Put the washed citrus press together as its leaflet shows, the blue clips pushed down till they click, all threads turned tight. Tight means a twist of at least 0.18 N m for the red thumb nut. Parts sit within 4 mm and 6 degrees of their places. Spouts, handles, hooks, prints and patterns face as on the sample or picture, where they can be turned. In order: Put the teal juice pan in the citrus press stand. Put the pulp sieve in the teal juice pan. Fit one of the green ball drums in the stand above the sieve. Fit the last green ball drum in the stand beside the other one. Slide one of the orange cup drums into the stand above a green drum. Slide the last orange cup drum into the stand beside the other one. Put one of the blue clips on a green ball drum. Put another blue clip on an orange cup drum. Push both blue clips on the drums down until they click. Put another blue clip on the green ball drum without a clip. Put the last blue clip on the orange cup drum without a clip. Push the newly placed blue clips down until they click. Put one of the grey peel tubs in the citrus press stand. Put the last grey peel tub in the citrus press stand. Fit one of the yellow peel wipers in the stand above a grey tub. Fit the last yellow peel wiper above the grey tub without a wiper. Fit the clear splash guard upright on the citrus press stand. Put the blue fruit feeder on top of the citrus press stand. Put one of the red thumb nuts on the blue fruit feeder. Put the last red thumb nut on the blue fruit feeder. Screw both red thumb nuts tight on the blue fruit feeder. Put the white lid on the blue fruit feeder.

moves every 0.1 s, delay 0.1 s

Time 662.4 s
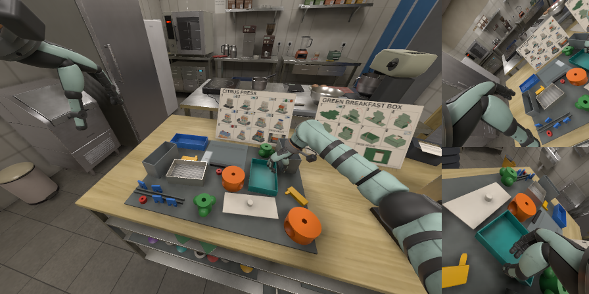C538 R562616355523597494406524524022t513522604i518557605m504557605e600574287 L446528314500600500496500400080t513510603i518411604m503410605e383514263

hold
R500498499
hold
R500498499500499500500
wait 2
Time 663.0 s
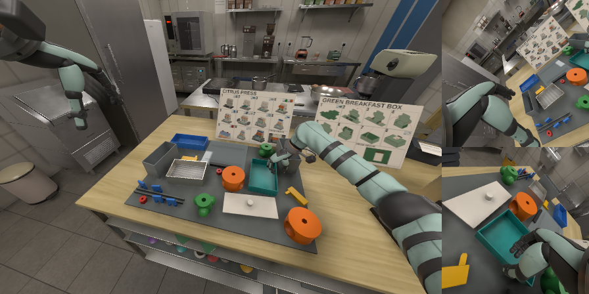C538 R561616355523597494406524524024t513521604i518558606m504557605e600575287 L446528314500600500496500400080t513510603i518411604m503410605e383514263

R500504500
R500510500
R499513500
R500514500
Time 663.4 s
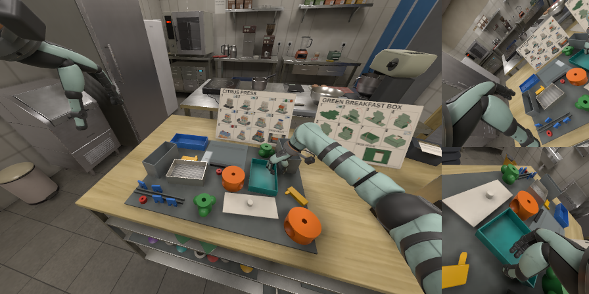C538 R561619355523597494406524523024t513521604i518558606m504557605e599576287 L446528314500600500496500400080t513510603i518411604m503410605e383514263

R500513499
R500510499
R500505499
hold
